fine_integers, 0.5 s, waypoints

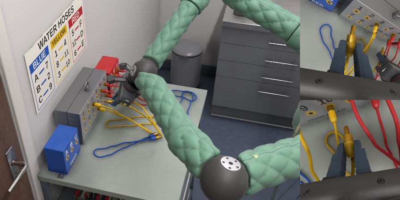R 891 -39 113, 51 -5 -86, -13 -99 -1, 15. L 860 172 275, 56 -18 -81, 11 -95 28, 14. Base. Camera 501 1300 1238, 15 -76 -63, -98 -20 1
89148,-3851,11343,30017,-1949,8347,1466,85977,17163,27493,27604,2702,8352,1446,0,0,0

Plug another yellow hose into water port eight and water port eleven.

93459,-6278,5870,29157,-825,11173,0,89870,10710,13622,26083,1458,6567,25,-11,1,-5
